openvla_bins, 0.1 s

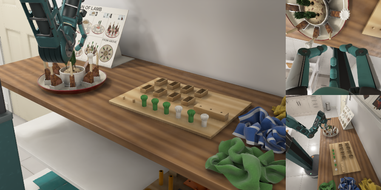R -282 -186 1315, -5 94 33, 54 30 -78, 40, tips 0 -28 152, 25 14 152, -24 14 152. Base. Camera 1415, -1 -92 -40

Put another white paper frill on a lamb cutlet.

149 134 121 126 139 134 69 128 128 128 128 128 128 128 128 128 128 128 128
